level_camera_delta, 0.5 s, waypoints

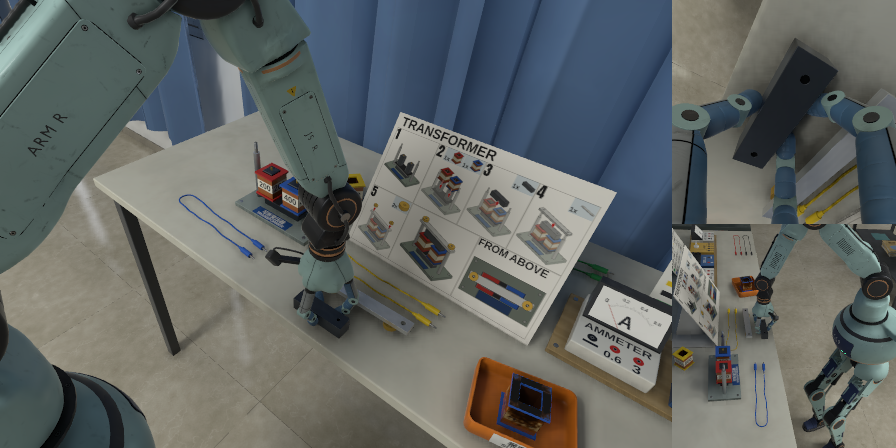R 8 603 486, 0 100 0, 62 0 79, 37, tips 0 -29 148, 21 14 147, -22 14 147. Base. Camera 1423, 3 63 77, 100 -5 0

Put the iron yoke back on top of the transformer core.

R497486503500500500471t500525488i483483489m518482488 B500500500
